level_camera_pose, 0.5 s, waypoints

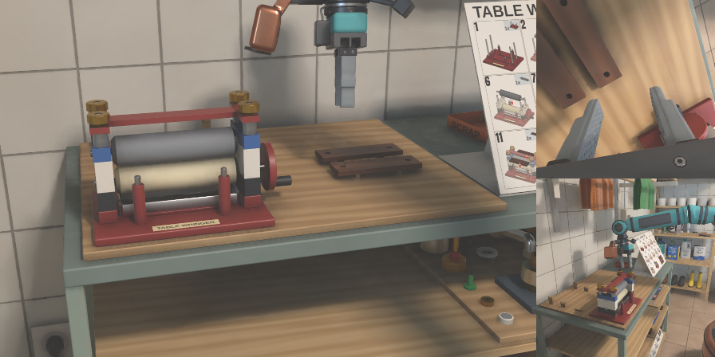R 112 251 1008, 0 98 -21, 2 -21 -98, 49. Camera 1149, 0 35 94, 100 1 0
R528563502500598479502479402049

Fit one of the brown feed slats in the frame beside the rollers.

R537578507506597478526478406049
